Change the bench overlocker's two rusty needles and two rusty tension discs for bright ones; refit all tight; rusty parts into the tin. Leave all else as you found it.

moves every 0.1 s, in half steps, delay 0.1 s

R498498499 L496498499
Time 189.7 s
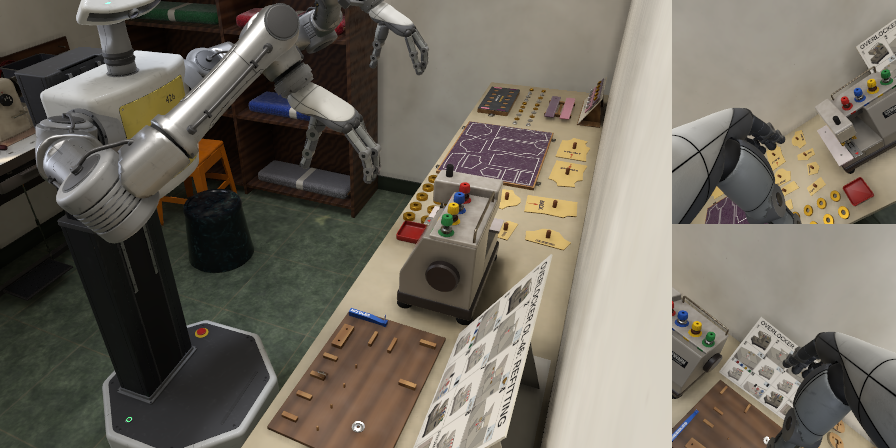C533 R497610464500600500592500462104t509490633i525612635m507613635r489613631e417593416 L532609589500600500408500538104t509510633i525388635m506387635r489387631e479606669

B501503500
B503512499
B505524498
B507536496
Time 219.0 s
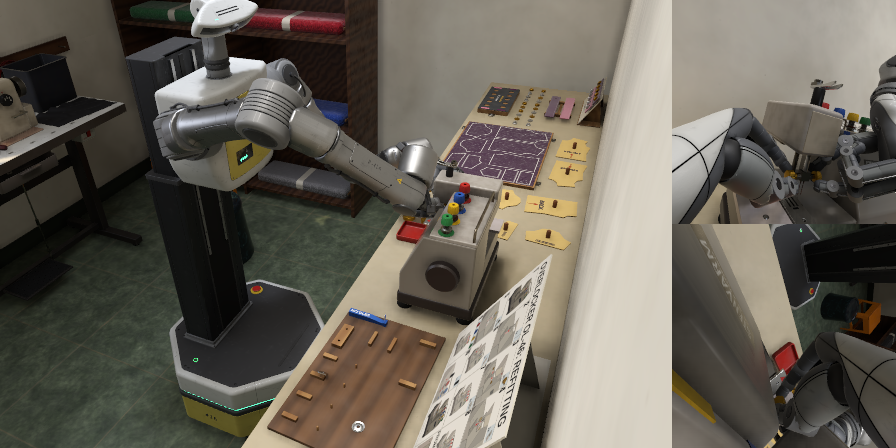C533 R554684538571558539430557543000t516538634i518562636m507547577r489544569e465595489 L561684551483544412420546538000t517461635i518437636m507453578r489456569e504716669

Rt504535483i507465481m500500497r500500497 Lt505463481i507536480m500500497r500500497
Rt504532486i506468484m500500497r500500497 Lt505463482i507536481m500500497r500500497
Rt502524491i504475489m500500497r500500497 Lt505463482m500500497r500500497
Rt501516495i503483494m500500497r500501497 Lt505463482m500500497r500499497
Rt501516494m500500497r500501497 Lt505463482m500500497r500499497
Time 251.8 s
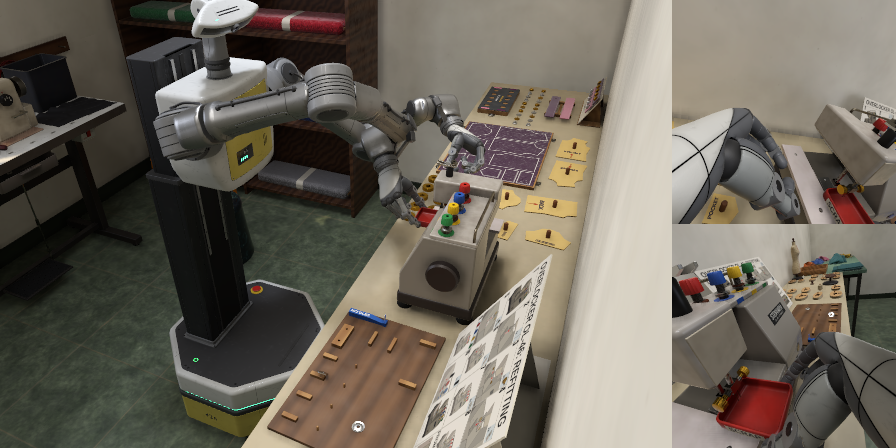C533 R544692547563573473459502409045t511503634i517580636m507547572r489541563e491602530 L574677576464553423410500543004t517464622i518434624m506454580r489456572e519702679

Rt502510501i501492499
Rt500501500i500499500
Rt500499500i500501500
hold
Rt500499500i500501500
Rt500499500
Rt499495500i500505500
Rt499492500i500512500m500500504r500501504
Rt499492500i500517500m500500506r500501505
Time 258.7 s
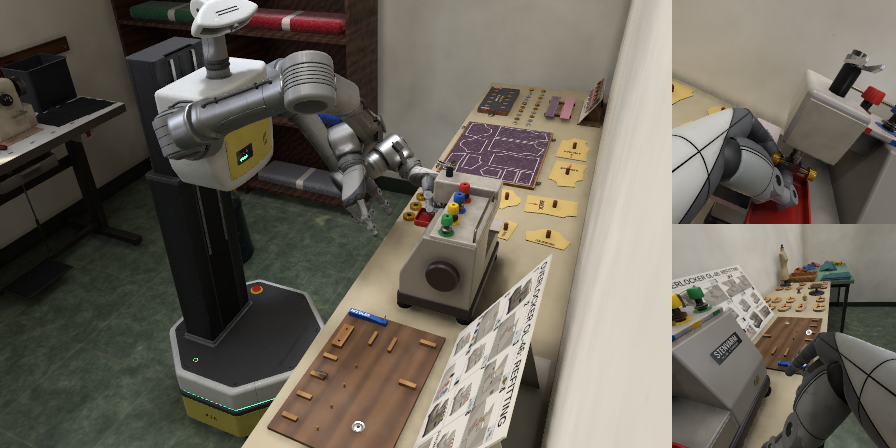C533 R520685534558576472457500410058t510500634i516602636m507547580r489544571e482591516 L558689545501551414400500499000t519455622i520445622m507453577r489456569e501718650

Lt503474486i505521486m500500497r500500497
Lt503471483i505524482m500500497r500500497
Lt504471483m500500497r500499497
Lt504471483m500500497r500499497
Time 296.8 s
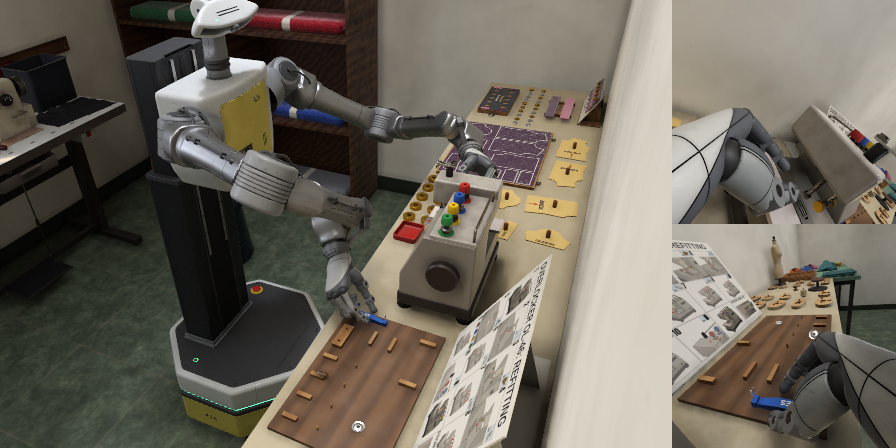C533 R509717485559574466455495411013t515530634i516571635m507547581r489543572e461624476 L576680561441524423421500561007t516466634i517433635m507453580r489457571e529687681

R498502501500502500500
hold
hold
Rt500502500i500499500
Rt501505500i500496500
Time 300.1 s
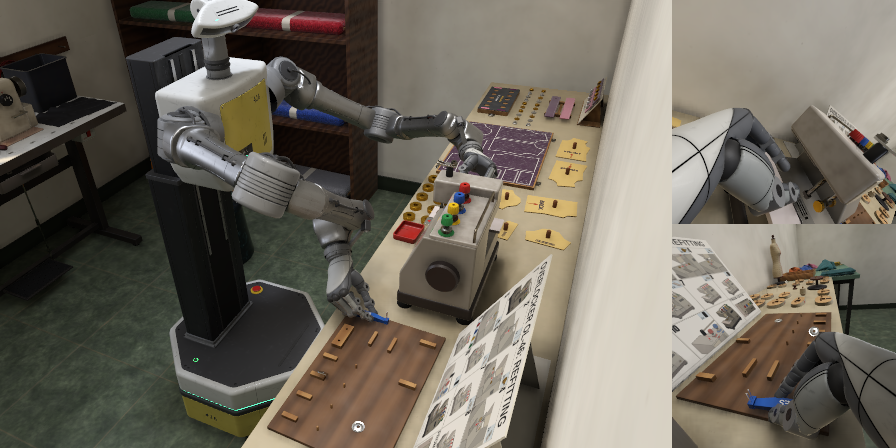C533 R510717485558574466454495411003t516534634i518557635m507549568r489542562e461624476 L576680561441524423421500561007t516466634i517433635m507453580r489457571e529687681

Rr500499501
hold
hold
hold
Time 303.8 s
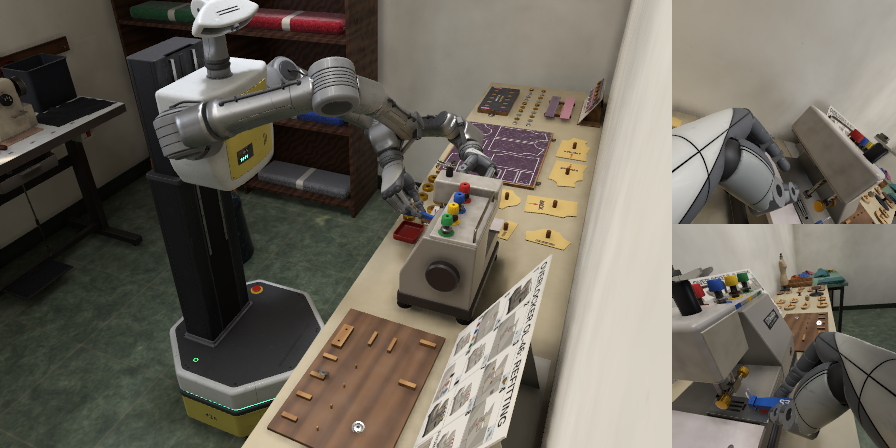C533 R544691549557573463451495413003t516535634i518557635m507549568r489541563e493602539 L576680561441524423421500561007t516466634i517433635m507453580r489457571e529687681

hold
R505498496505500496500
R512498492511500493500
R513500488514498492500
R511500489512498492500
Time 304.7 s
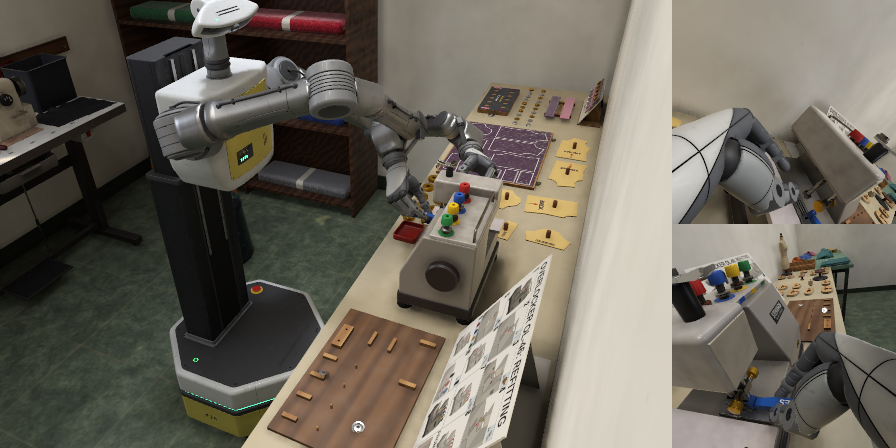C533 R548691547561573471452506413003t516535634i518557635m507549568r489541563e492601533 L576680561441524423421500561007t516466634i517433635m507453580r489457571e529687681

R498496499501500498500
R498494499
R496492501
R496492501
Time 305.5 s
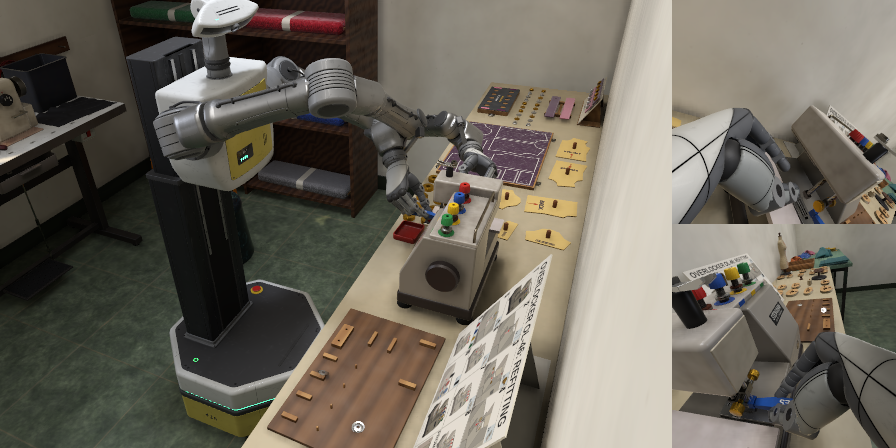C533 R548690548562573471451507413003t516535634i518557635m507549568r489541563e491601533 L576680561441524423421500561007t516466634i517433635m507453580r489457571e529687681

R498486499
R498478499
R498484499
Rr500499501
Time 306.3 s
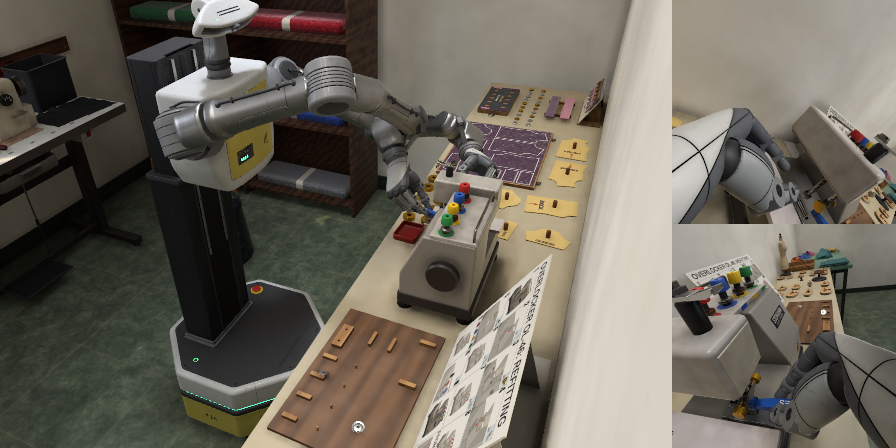C533 R548688548561574471451506413003t516534634i518557635m507549568r489540563e491599533 L576680561441524423421500561007t516466634i517433635m507453580r489457571e529687681

R496494499r500500502
R496502499
R496510499
R492516502
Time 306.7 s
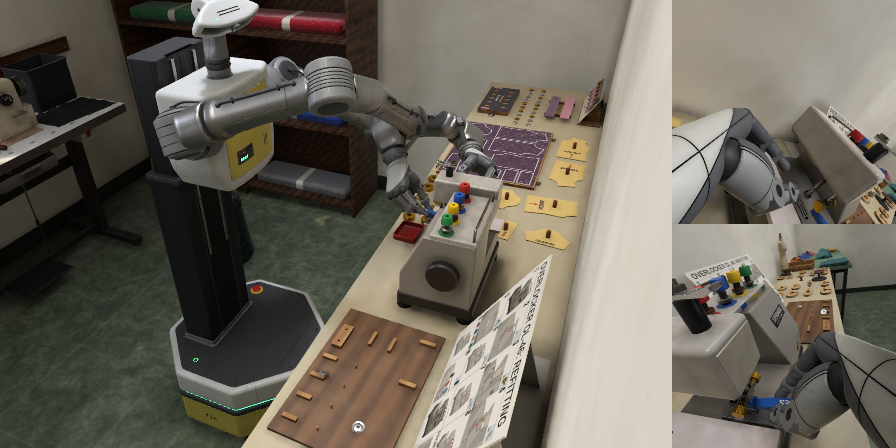C533 R548689547561573471451506413003t516535634i518557635m507549568r489540565e491600533 L576680561441524423421500561007t516466634i517433635m507453580r489457571e529687681

R487518506r500501498
R477510508
R468508513
R469508515
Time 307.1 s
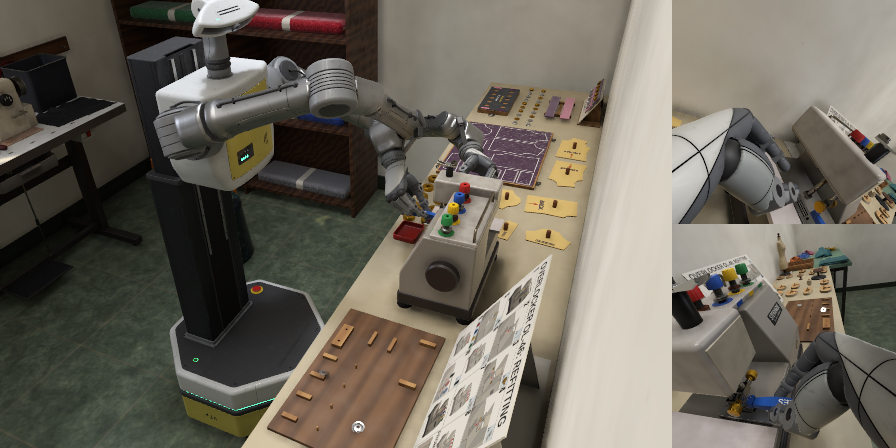C533 R547690548563572470451507413003t516534634i519557635m507549568r489541563e491600533 L577680561441524423421500561007t516466634i517433635m507453580r489457571e529687681

Rr500499501
R481504507
hold
hold
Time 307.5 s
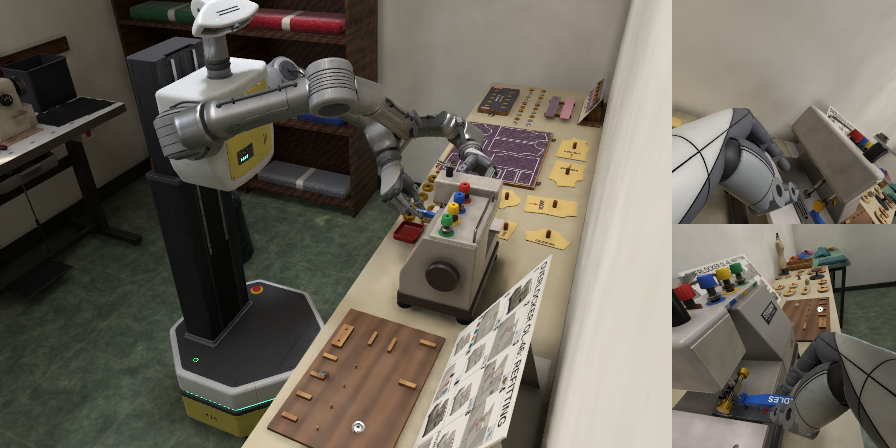C533 R545690549563572470451507413003t516535634i519558635m507549568r489540564e491601534 L576680561441524423421500561007t516466634i517433635m507453580r489457571e529687682

hold
hold
hold
hold
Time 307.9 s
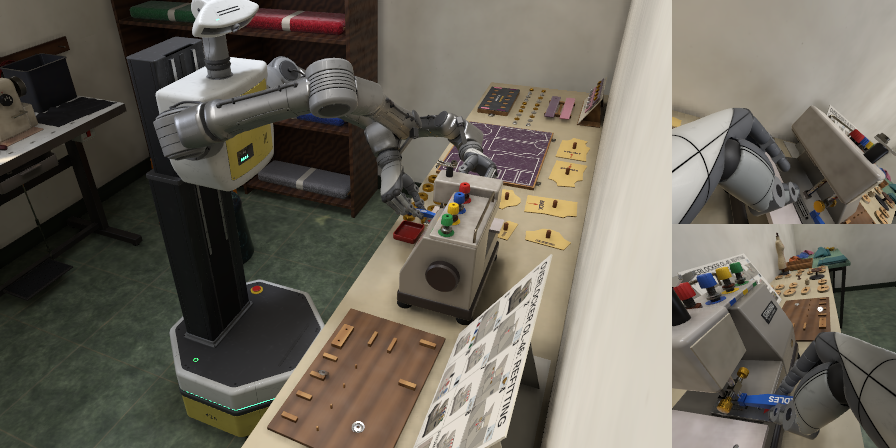C533 R545691549562572471451507413003t516535634i519558635m507549568r489540564e491601534 L576680561441524423421500561007t516466634i517433635m507453580r489457571e529687681

hold
hold
hold
hold
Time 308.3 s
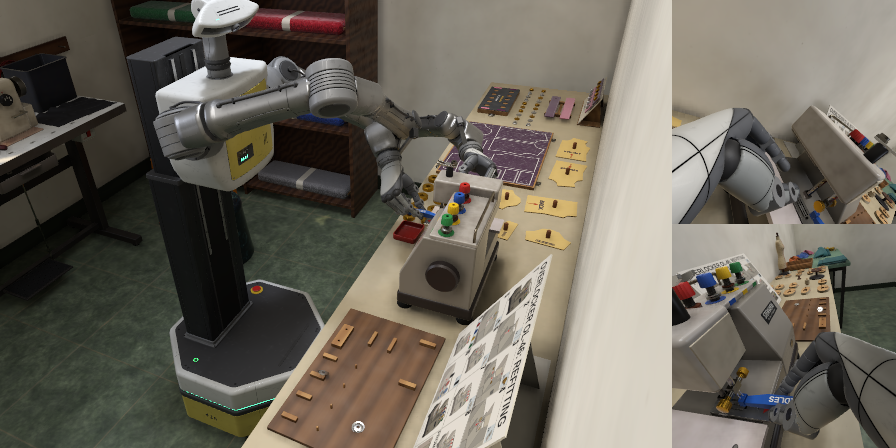C533 R545691549562573471451507413003t516535634i518558635m507549568r489540564e491601534 L576680561441524423421500561007t516466634i517433635m507453580r489457571e529687681

hold
hold
hold
R474500511501500502500
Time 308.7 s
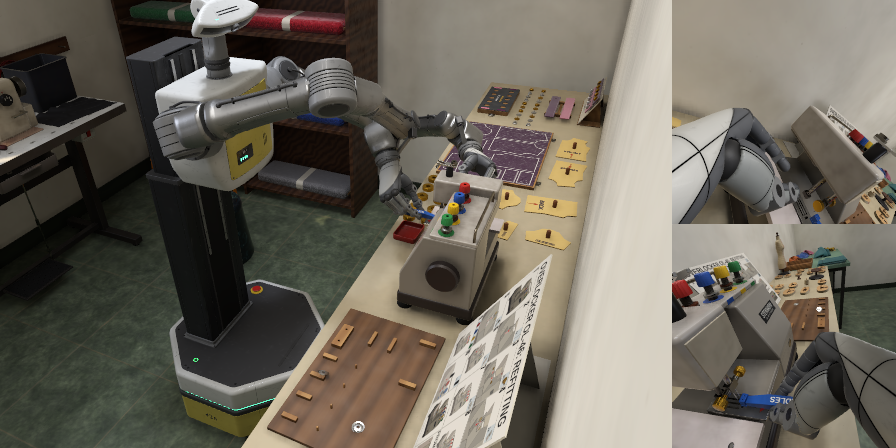C533 R544691550562573471451507413002t516535634i518558635m507549568r489540564e491601534 L576680561441524423421500561007t516466634i517433635m507453580r489457571e529687681

R448498522503502503500
R434498516503504503500
R431500496503504503500
R432500456501504504500
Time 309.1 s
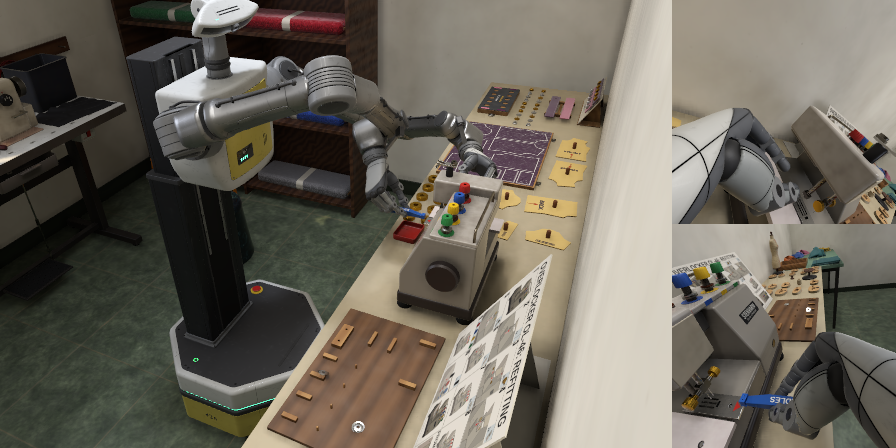C533 R531691552560575471450507414002t516535634i518558635m507549568r489540564e491599533 L576680561441524423421500561007t516466634i517433635m507453580r489457571e529687681

R437500420
R440504400e467478424
R442508395
R449514396
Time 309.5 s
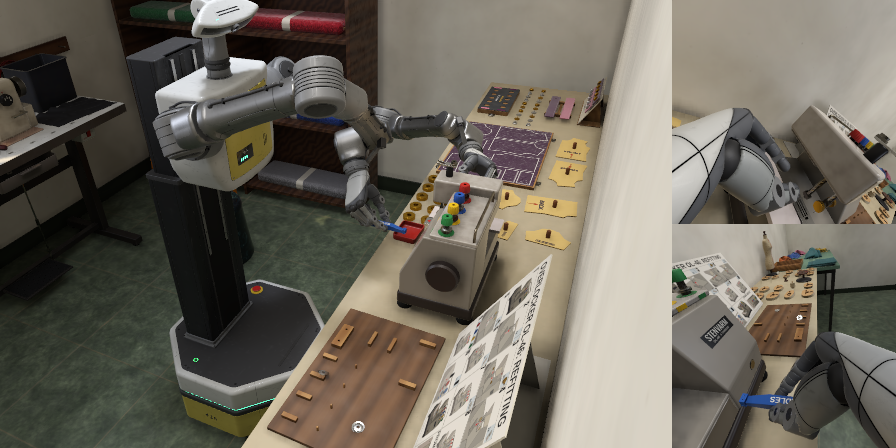C533 R519692533559575471449507414002t516535634i518558635m507549568r489540564e484595517 L576680561441524423421500561007t516466634i517433635m507453580r489457571e529687681

R456522394
R465530394500504500500
R471536394500504500500
R473538393
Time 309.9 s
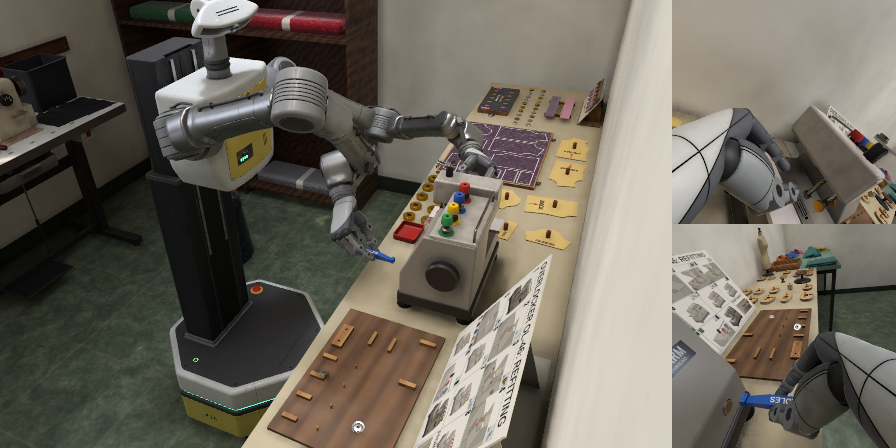C533 R511699510559575470448507415002t516535634i518558635m507549568r489540564e475597500 L576680561441524423421500561007t516466634i517433635m507453580r489457571e529687681

R475538395500502500500e461516440
R477536407500504500500
R481532422e465530447
R486530450e473542454
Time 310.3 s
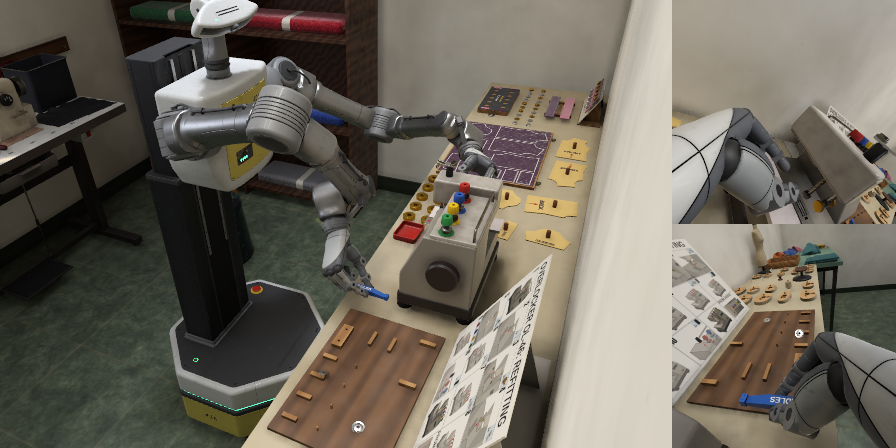C533 R507707490558576470446507416002t516535634i518558635m507549568r489540564e466601487 L576680561441524423421500561007t516466634i517433635m507453580r489457571e529687681

R493528473e488540472
R497528490
R498528499
R498530501
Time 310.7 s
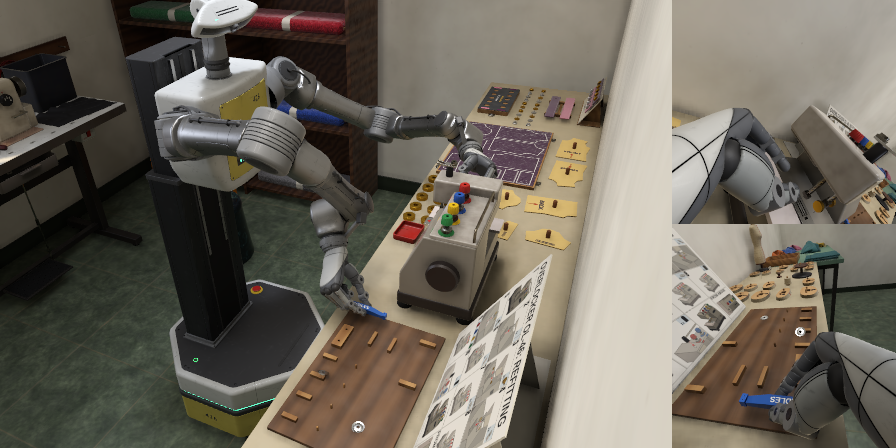C533 R506714486558576469446507416002t516535634i518558635m507549568r489540564e465608484 L576680561441524423421500561007t516466634i517433635m507453580r489457571e529687681

R498526501
R498516501
hold
hold
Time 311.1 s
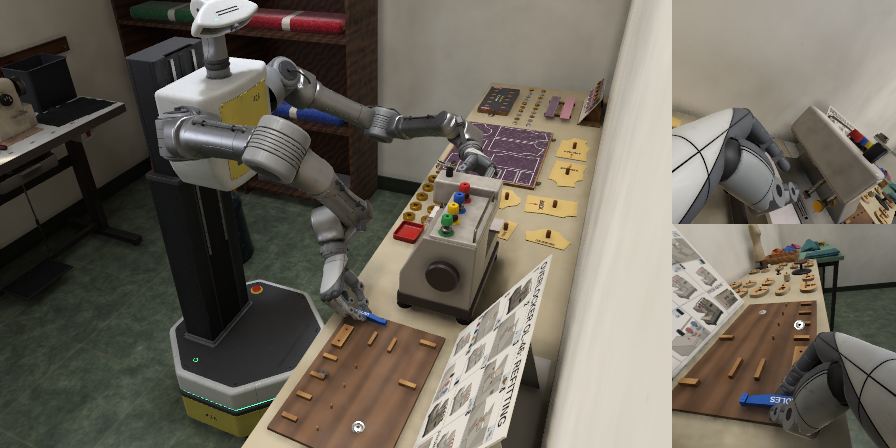C533 R506717486558575469446507416002t516535634i518558635m507549568r489540564e467611484 L576680561441524423421500561007t516466634i517433635m507453580r489457571e529687681

hold
Rt505524491i504479490
Rt500499500i500499500
Ri500501500
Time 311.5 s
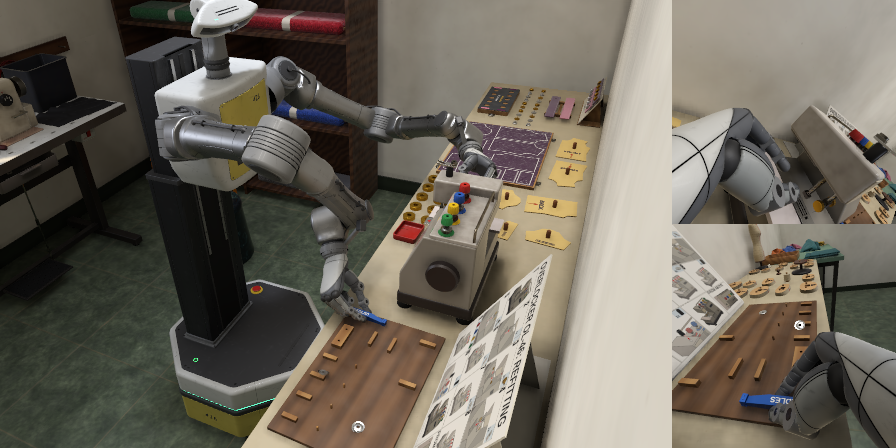C533 R506717486558575469446507416003t516534634i518558635m507549568r489540564e467611484 L576680561441524423421500561007t516466634i517433635m507453580r489457571e529687681

hold
Rt500500499i500502500
hold
Rt499496500i499506500m500500501
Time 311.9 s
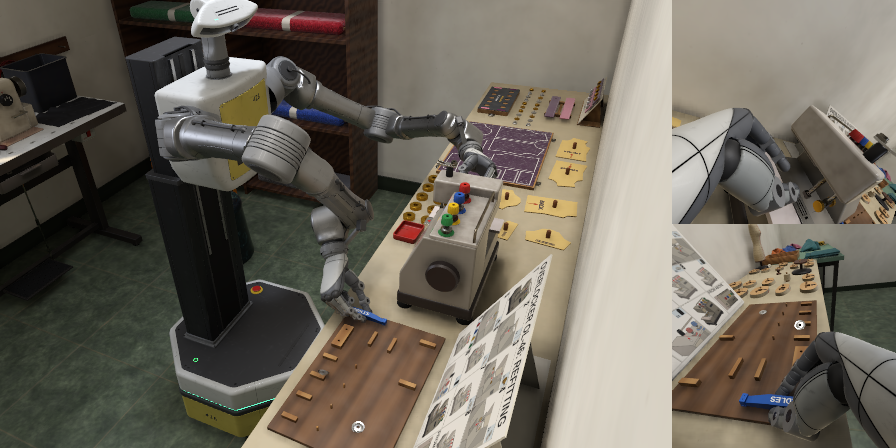C533 R506717486558575469446507416005t516533634i518559635m507549568r489540564e467611484 L576680561441524423421500561007t516466634i517433635m507453580r489457571e529687681

Rt499493500i499513500m500501504r500501504
Rt499492501i498517501m500499507r500502505
Rt499491501i498518501m500496506r500503506
Rt498491501i497516501m499498506r500502504
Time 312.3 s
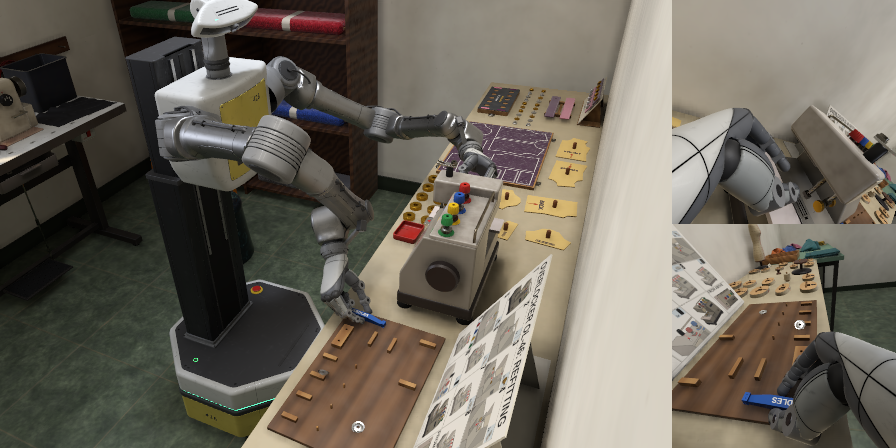C533 R506717486558575469446507416013t515528634i518567634m507547574r489542569e467611484 L576680561441524423421500561007t516466634i517433635m507453580r489457571e529687681

Rt499496501i497516502m499501504
Rt501503500i497515502m500501504
Ri497515503
Rt501504500m500500502
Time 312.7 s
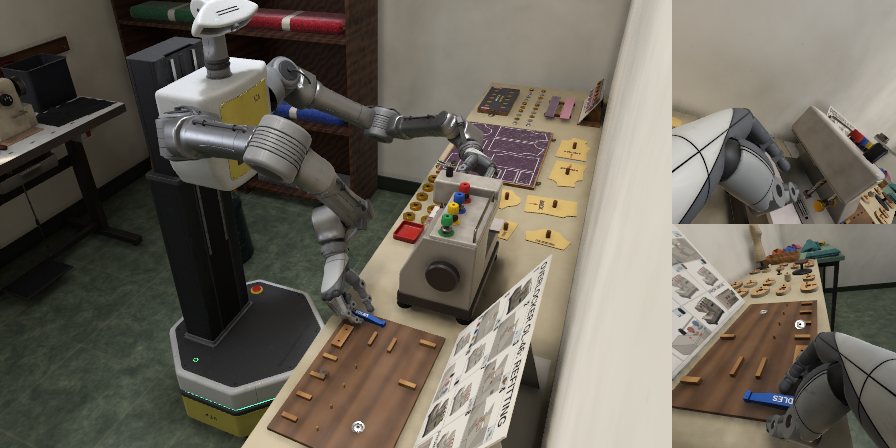C533 R506717486558575469446507416017t515526634i517571633m507547579r489543571e467611484 L576680561441524423421500561007t516466634i517433635m507453580r489457571e529687681

Ri496515503
hold
R493496498m500500501
R491482498i496516502
R486464502i497512501
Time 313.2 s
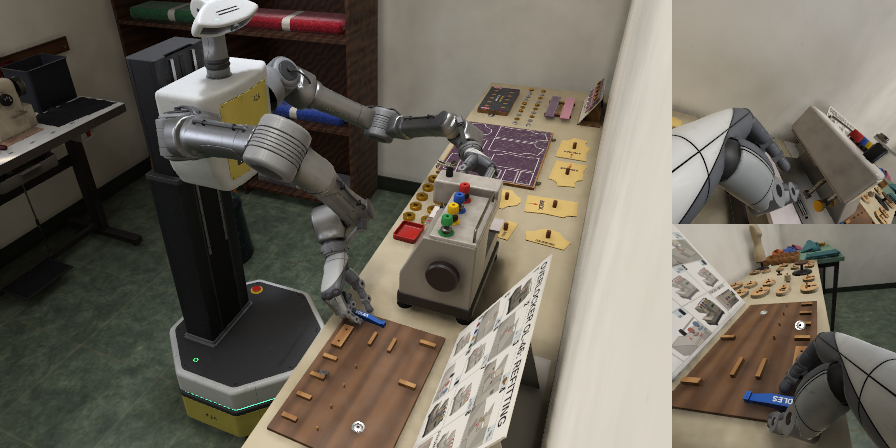C533 R506716486558575469446507416019t515528634i515579636m507547580r489543571e466609484 L576680561441524423421500561007t516466634i517433635m507453580r489457571e529687681

R479450508i500497500
R469440517i501490499
R462430521i502488499
R460430521i502491499e472446504
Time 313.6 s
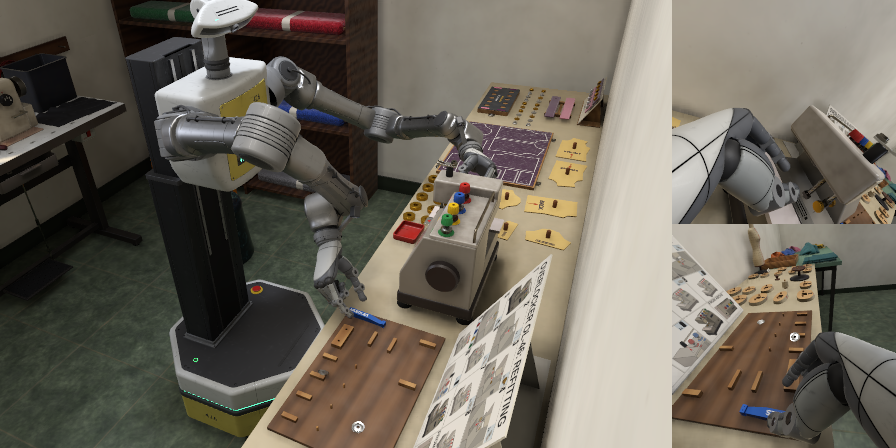C533 R501705489558575469446507416019t515528634i515580636m507547580r489543571e460599482 L576680561441524423421500561007t516466634i517433635m507453580r489457571e529687681

R462436519e474450505
R473454514
R487480506
hold
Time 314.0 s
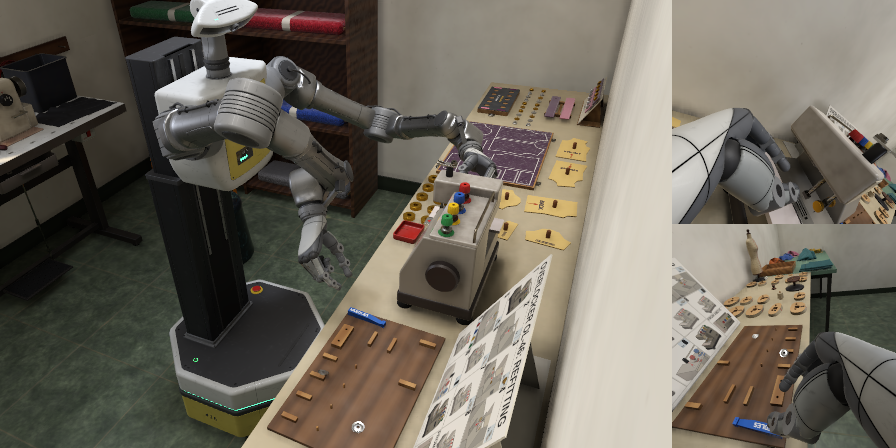C533 R494693492558575469446507416016t515528634i517573636m507547580r489543571e456591483 L576680561441524423421500561007t516466634i517433635m507453580r489457571e529687681

hold
hold
hold
hold
R499498502
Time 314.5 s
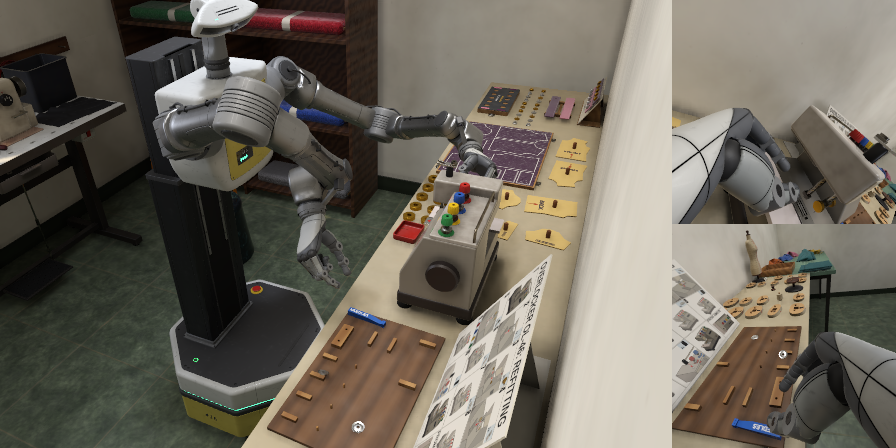C533 R494693492558575469446507416016t515528634i517573636m507547580r489543571e456592483 L576680561441524423421500561007t516466634i517433635m507453580r489457571e529687681

hold
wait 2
R496500501
R494504508503500503500
R489512522511500509500
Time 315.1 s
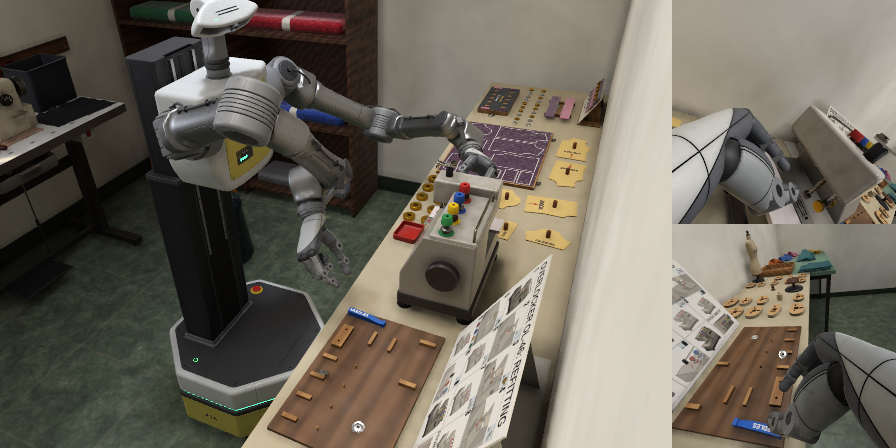C533 R494694493558576469446507416016t515528634i517573636m507547580r489543571e456592483 L576680561441524423421500561007t516466634i517433635m507453580r489457571e529687681

R483520538520498513500
R476528556528496517500e491520482
R471530574537496523500e487528476
R467528592546494525500e482530472
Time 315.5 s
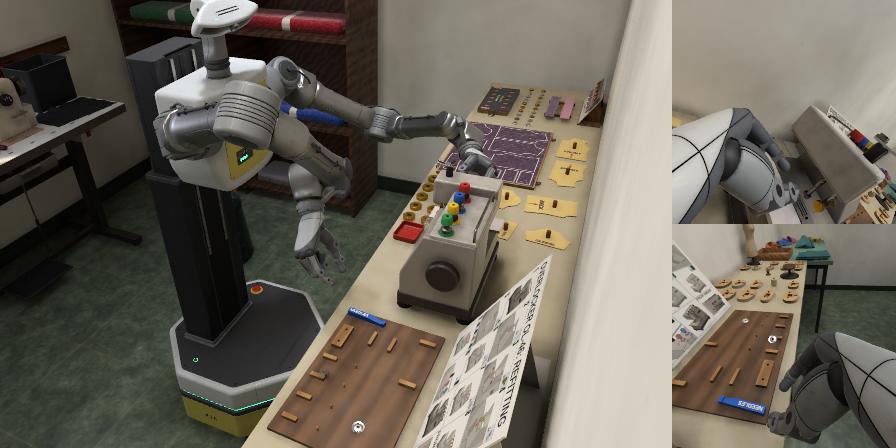C533 R490699503549586483446515417016t515528634i517573636m507547580r489543571e455595480 L576680561441524423421500561007t516466634i517433635m507453580r489457571e529687681

R464518611555492526500e479532470
R463506630563488526500e477538469
R467492644575482523500e464546458
R470482635583476517500e441562444
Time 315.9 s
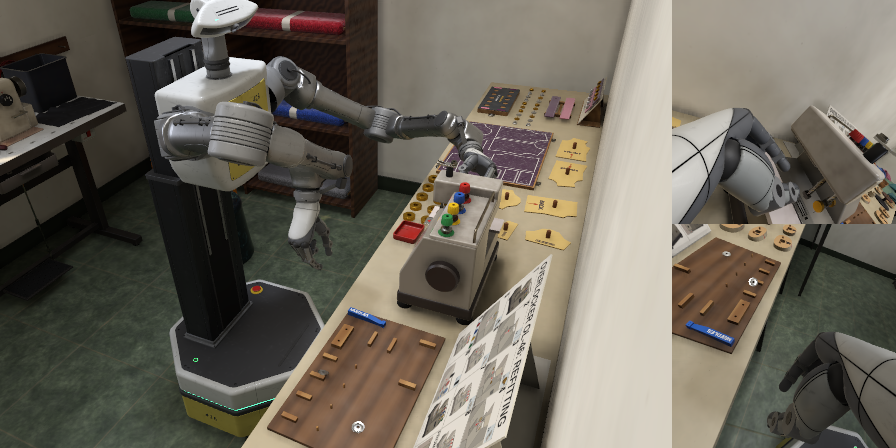C533 R482703530531592524447537424016t515528634i517573636m507547580r489543571e451603474 L576680561441524423421500561007t516466634i517433635m507453580r489457571e529687681

R481476605580474505500e424572436
R493470574576474492500e407578434
R504460553573474478500e394576440
R513448532567478465500e385568451
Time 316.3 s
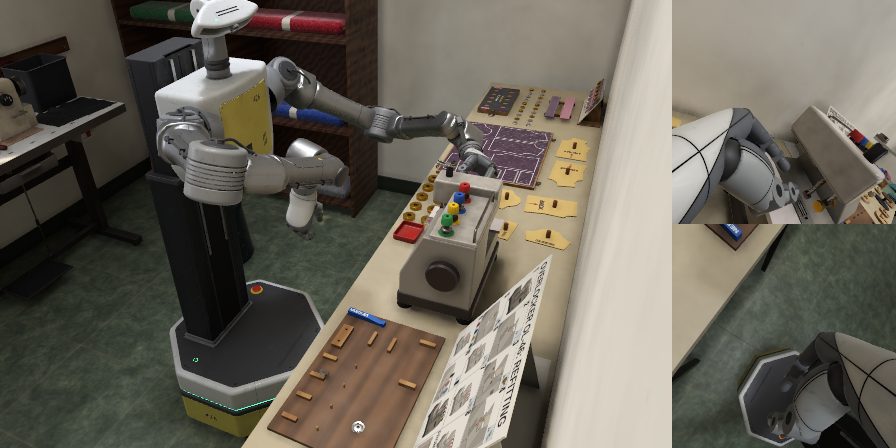C533 R479696553520564574459574447016t515528634i517573636m507547580r489543571e434618462 L576680561441524423421500561007t516466634i517433635m507453580r489457571e529687681

R519440509560484455500e375560459
R524438483549492445500
R528440459536498441500
R535432453530506436500
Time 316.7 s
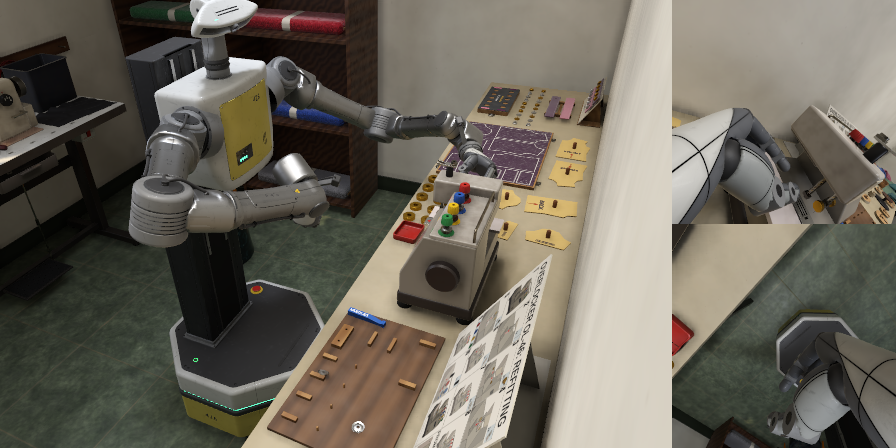C533 R484682554526523594493597478016t515528634i517573636m507547580r489543571e408627456 L576680561441524423421500561007t516466634i517433635m507453580r489457571e529687681

R558400484540518441500e430528494
R584374519554532456500e495534497
R598378523561540473500e532538497 Le503500495
R598402502556546487500e541542499
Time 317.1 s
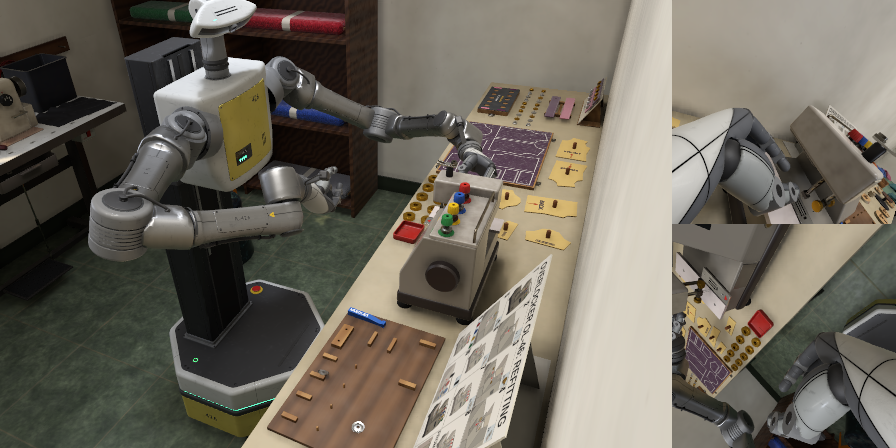C533 R499658553542481589528596507016t515528634i517573636m507547580r489543571e403632455 L576680561441525423421500561007t516466634i517433635m507453580r489457571e529688681

R592436481545552498500e544544501 Le499496496
R582472467536552509500
R571510462526548518500e543548507
R561532465519546524500e543546507
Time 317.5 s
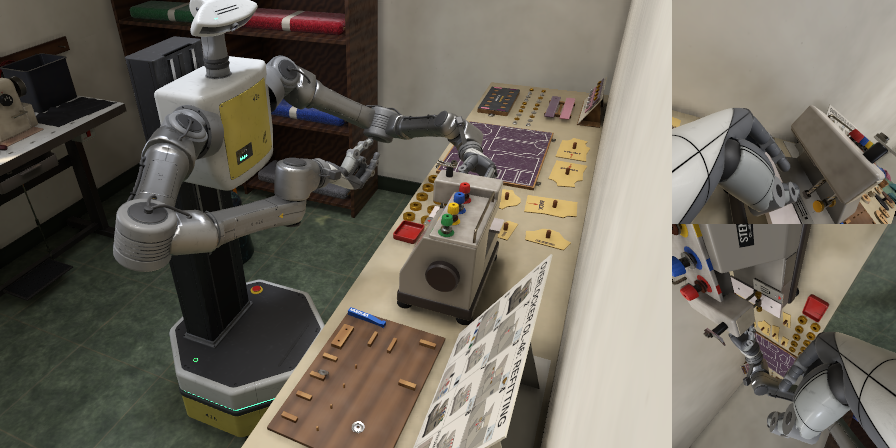C533 R519646546569459560533591524016t515528634i517573636m507547580r489543571e411639456 L576680561441524423421500561007t516466634i517433635m507453580r489457571e529687681

R543554469511540532500e542538509
R529566478504532536500e538530508
R514572484497526536500e536522509
R502574491494520537500e531518506
